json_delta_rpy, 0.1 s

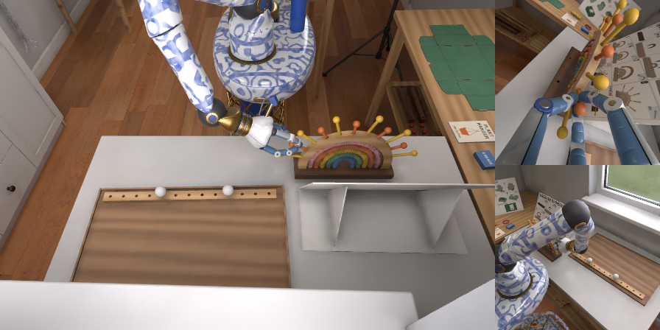R 403 129 127, 2 87 -49, 100 0 3, 3, tips 0 -7 146, 10 6 147, -9 5 146. Base. Camera 992 50 836, -59 -6 -81, -4 100 -4

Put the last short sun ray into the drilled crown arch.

{"arm": {"position": {"x": 0.1, "y": 2.1, "z": -1.6}, "grip": 0.00}}
